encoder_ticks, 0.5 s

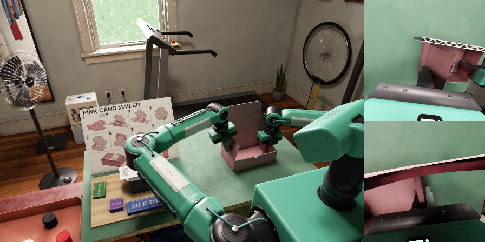R joints 88 44 -92 100 -93 87 -124, 596 -212 15, 1 0 -100, 2 -100 0, 9. L joints 95 26 -91 95 101 -75 70, 591 10 95, 0 -28 -96, 2 -96 28, 0. Torso joints 577. Base. Camera -248 456 844, 81 -23 -54, -28 -96 -2
3047,2543,1004,3190,994,3035,633,9,3134,2342,1009,3128,3192,1190,2842,0,577,0,0,2048

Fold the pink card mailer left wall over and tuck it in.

3039,2542,998,3189,987,3026,629,0,3161,2245,968,3068,3179,1130,2878,0,575,0,0,2048
